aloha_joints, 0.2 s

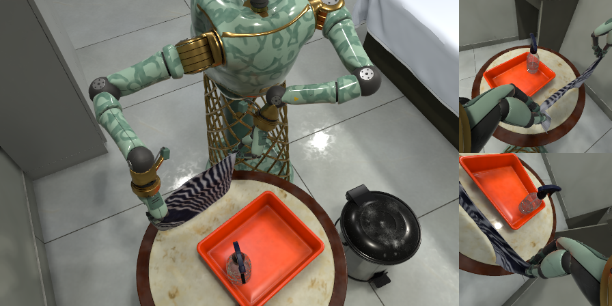R joints 129 101 45 110 -110 -74 -3, 294 -421 719, -35 -29 -89, 90 15 -41, 0, tips 13 36 105, 18 44 106, 3 40 106. L joints 81 -1 74 116 -133 -60 144, 224 -151 717, -45 -57 -69, -87 9 49, 0, tips 15 -35 105, 17 -45 106, 4 -37 105. Torso joints 528. Camera 768 -386 1607, -52 20 -83, 42 91 -4
[1.414, -0.009, 1.293, 2.028, -2.313, -1.048, 2.519, 0.00, 0.015, -0.035, 0.105, 0.017, -0.045, 0.106, 0.004, -0.037, 0.105, 2.259, 1.764, 0.787, 1.913, -1.924, -1.287, -0.049, 0.00, 0.013, 0.036, 0.105, 0.018, 0.044, 0.106, 0.003, 0.040, 0.106, 0.528]

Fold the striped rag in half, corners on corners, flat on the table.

[1.408, -0.021, 1.290, 2.024, -2.319, -1.055, 2.527, 0.00, 0.014, -0.048, 0.100, 0.016, -0.033, 0.102, 0.004, -0.034, 0.104, 2.253, 1.768, 0.780, 1.907, -1.930, -1.271, -0.054, 0.01, 0.014, 0.049, 0.101, 0.017, 0.035, 0.103, 0.004, 0.035, 0.103, 0.528]
